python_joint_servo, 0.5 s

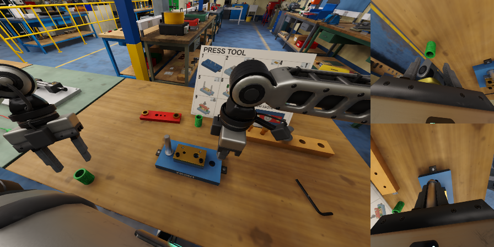R joints 92 19 -88 114 93 -92 2, 332 -14 99, 0 0 -100, -100 -5 0, 19. L joints 100 115 -96 135 -71 103 -111, 169 366 98, -25 -26 -93, 72 -69 0, 56. Torso joints 415. Base. Head 19 46. Camera 116 26 409, 66 22 -72, 32 -95 0
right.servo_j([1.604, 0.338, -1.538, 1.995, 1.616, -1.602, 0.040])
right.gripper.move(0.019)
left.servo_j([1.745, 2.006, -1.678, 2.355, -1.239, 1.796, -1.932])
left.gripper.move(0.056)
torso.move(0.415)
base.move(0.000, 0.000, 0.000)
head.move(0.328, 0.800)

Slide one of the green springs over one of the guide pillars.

right.servo_j([1.572, 0.280, -1.568, 1.984, 1.571, -1.572, 0.087])
right.gripper.move(0.000)
left.servo_j([1.653, 2.054, -1.709, 2.365, -1.279, 1.712, -1.978])
head.move(0.330, 0.799)
